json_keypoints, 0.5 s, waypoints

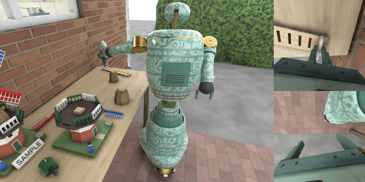R 134 -320 649, -1 0 -100, 0 100 0, 110. L 503 637 794, 1 0 -100, 48 88 1, 16. Base. Camera -1038 183 1402, 86 6 -51, 7 -100 -1
{"right": {"points": [135.5, -320.1, 768.6, 133.9, -384.8, 648.4, 133.7, -254.8, 648.8]}, "left": {"points": [501.7, 636.7, 914.2, 511.7, 652.7, 794.3, 494.5, 620.7, 794.1]}, "base": [0.0, 0.0, 0.000]}

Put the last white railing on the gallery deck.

{"right": {"points": [135.5, -320.0, 768.5, 133.8, -384.7, 648.4, 133.7, -254.7, 648.7]}, "left": {"points": [500.9, 636.0, 925.3, 507.0, 644.8, 805.3, 497.5, 627.0, 805.2]}, "base": [0.1, 0.0, 0.000]}
